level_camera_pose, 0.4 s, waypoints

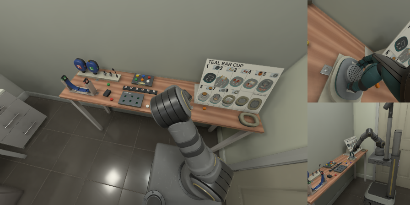R 201 672 448, 0 100 0, 56 0 83, 48, tips 13 7 105, 20 68 106, 5 68 105. Base. Camera 1475, 0 83 55, 100 0 0
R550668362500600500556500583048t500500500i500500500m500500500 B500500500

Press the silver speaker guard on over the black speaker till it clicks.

R550667362500600500556500583053t500497500i500503500m500503500
